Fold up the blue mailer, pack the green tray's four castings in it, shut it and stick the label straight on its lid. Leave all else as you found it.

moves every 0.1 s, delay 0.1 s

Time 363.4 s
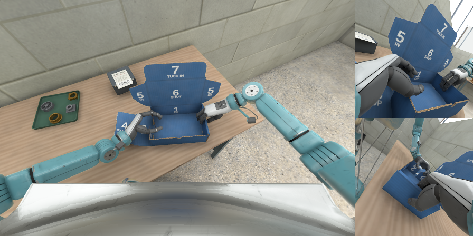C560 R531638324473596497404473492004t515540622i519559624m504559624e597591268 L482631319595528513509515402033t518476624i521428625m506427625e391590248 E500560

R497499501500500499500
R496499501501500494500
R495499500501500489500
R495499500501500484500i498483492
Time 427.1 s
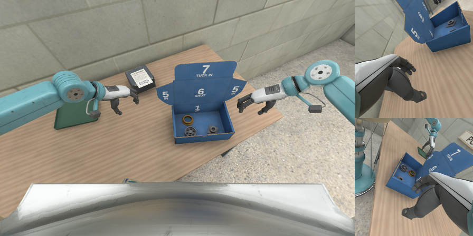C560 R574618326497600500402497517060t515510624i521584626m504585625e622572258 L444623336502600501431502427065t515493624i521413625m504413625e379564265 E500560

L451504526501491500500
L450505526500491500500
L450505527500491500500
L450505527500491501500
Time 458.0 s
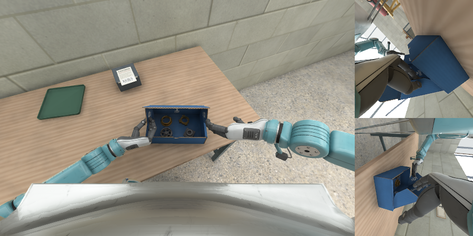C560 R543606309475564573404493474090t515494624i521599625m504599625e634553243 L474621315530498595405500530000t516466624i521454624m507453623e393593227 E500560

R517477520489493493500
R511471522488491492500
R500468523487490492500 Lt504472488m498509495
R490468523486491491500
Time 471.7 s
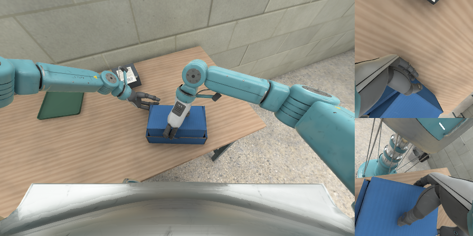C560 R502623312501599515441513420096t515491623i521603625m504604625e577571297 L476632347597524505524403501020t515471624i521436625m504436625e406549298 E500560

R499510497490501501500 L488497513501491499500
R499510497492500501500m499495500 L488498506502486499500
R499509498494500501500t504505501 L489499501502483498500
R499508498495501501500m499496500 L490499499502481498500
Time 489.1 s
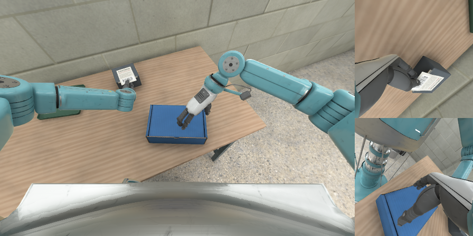C560 R518614314500600500414500449096t515491624i521603625m504603625e596569291 L440630374481500598500400500000t515459623i521450625m504449625e407561295 E500560

R503500509500509500500t500512500i500488500m500489500 L503487493
R504499514500514501500t500512500i500488500m500488500 L505479490
R505499517500518501500t500511500i500489500m500488500 L505474489
R506499519500519501500t500512500i500488500m500488500 L506470488
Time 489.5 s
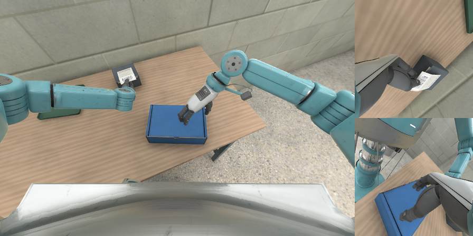C560 R519614318499600500407499463073t515503624i521590625m504591625e599569289 L441623371481500598500400500000t515459623i521450625m504450625e403557294 E500560

R505499520500519501500t500513500i500488500m500488500 L508468486
R505499520500519501500t500511500i500488500m500488500 L512471482499501500500
R505499518500518501500t500510500i500489500m500488500 L519476477497503499500
R505500513500514501500t500508500i500495500m500495500 L527485472494506498500e500488503
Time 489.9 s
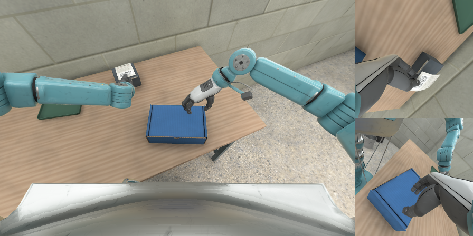C560 R521613326498600500401498486047t515516625i521577625m504578625e601569288 L445612365482501598500400501000t515459623i521450625m504450625e400552294 E500560

R503500509500510501500t500503500i500496500m500495500 L533493468491508498500
R501500505500505500500t500503500 L536498465489509498500
Rt500504499i500496499 L537499465489510498500
Rt500502500i500499500 L537499465490510498500
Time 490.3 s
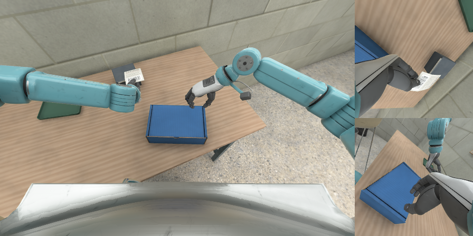C560 R522613330497600500400497502032t515523625i521570625m505570625e602569287 L460608350495516599497401516000t515459623i521450625m504450625e402548296 E500560

L538498465490509498500
L538498465489509498500
L537499466489509498500
L537499466490509497500
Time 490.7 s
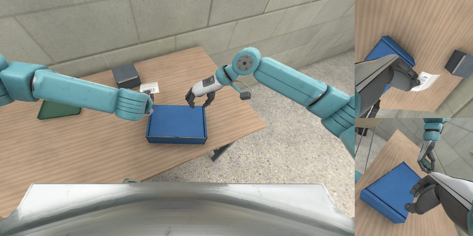C560 R522613330498600500400498502030t515524625i521569625m505569625e602569287 L475608337507529596498404529000t515459623i521450625m504450625e408548299 E500560

L537499466490509497500
L535499467490509498500
L532499470490509498500
L525499477492507498500
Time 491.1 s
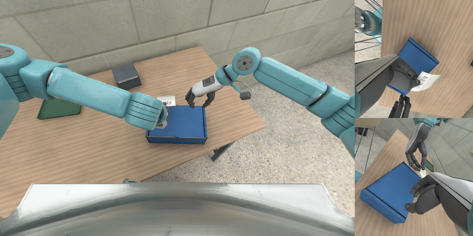C560 R522613330498600500400498502030t515524625i521569625m505569625e602569287 L491608322520542589499410543000t515459623i521450625m504450625e417549303 E500560

L518499484495504499500
L509500492498502499500
hold
hold
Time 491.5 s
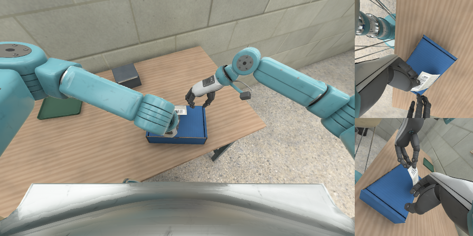C560 R522613330498600500400498502030t515524625i521569625m505569625e602569287 L499608315527548583501413550000t515459623i521450625m504450625e423550305 E500560

hold
hold
L500500500
hold
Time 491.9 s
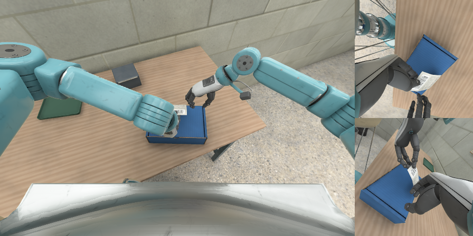C560 R522613330498600500400498502030t515524625i521569625m505569625e602569287 L499608315528548583501413550000t515459623i521450625m504450625e423550304 E500560

hold
L500506498499502500500
R499500500 L499513496499503501500
R491502498 L498517494499502501500
R482505497 L499516492498500500500e502507499
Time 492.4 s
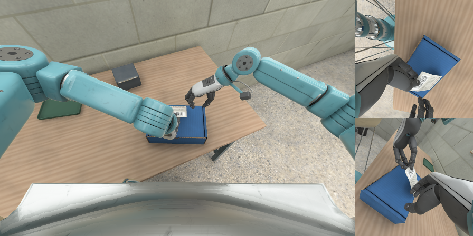C560 R521614330498600500400498502030t515524625i521569625m505569625e601569287 L499613313529549582503414551000t515459623i521450625m504450625e422552304 E500560

R475508495 L500515491497500500500
R472509495 L500514493496500500500
R471508494e482504508 L500514495495500500500
R471508494 L499513496494500500500
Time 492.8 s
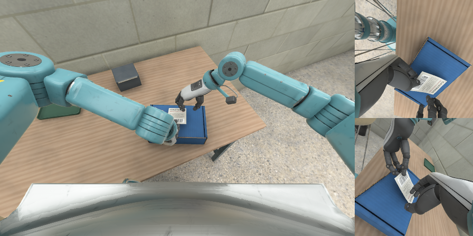C560 R511616328498600500400498502030t515524625i521569625m505569625e596571290 L499618310529553580503416554000t515459623i521450625m504450625e423554304 E500560

R475510495 L499512497494500500500
R480513496 L500511498494500500500
R489514498 L500507499
R495514499
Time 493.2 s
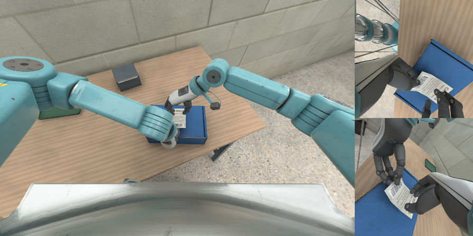C560 R501622326498600500400498502030t515524625i521569625m505569625e588574292 L498623309529559575502421561000t515459623i521450625m504450625e422557303 E500560

R499513500
R500511500
R500507500
hold
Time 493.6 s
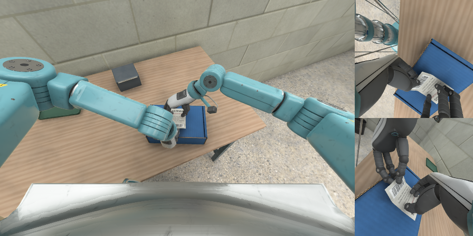C560 R501625326497600500400497502030t516524625i521569625m505569625e587576291 L498623309529559575503421561000t515459623i521450625m504449625e422557303 E500560

hold
L500500500t501485494i499510495m500505497
Lt499500500i500501500m500501500
Lt500501500i500499500m500499500
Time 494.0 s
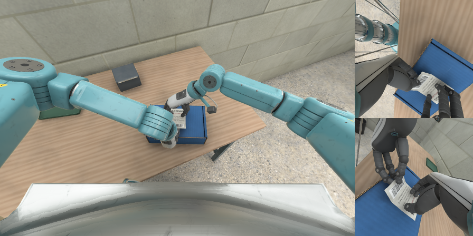C560 R501625326498600500400498502030t515524625i521569625m505569625e587576292 L498624309529559575503421561000t515459624i520450625m504449625e422557303 E500560

Lt500501500i500498500m500499500
Rt499501500 Lt500501499i500498499m500498499
Lt500502500i500497500m500497500
Lt500509500i500489500m500491499
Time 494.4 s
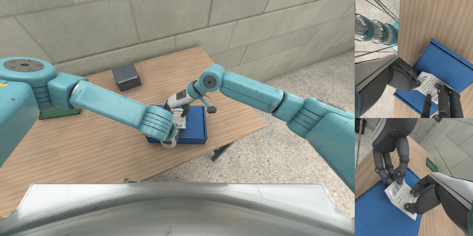C560 R501625326498600500400498502030t516524625i521569625m505569625e587576292 L498624309529559575503421561001t515462623i520446625m504446625e422557303 E500560

Lt500513501i500483500m501485499
Lt500510501i501483499m501486499
Li501492500m501488499
Li500498501m501489500
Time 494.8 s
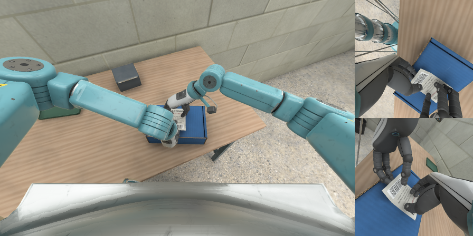C560 R501625326498600500400498502030t516524624i521569625m505569625e587576291 L499623310529559575502421561025t515473625i521432624m505434624e422557303 E500560

Li500500501
Rt498501500 L498502494
L496501488m500490502
L494499482i500501500m499490502
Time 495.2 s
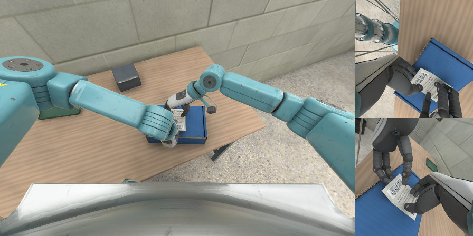C560 R500625326498600500400498502030t516524624i521569625m505569625e587576291 L499623309529559575502421561027t515474625i521431625m505433624e422557303 E500560

L491496481m499494502
Rt498501499 L484492487m499504501
L472487494m500507500
R501499500t498500500 L461483500m500507500
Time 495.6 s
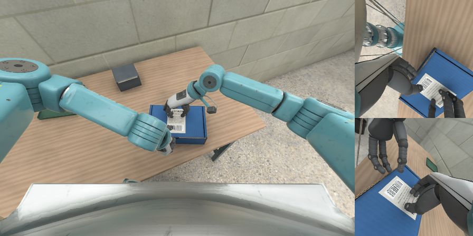C560 R500626326498600500400498502030t516525624i521569625m505569625e587576291 L491619302529559575502421561028t515474625i521432625m504429626e416555301 E500560

R501491500 L455483503
R500485494 L451485507
R499485484t501500500 L449487511
R499489476 L448488513
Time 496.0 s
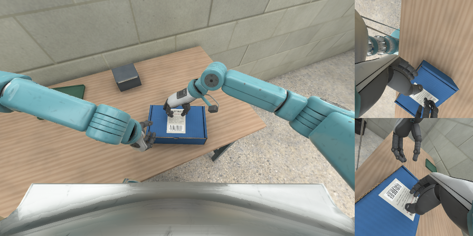C560 R501621323498600500400498502030t514525624i521569625m504569625e589575291 L471613304529559575502421562026t515474625i521432625m504432626e393546290 E500560

R500494472 L449489514
R500500475 L457491512
R500507483 L468493509
R499512490 L481496506
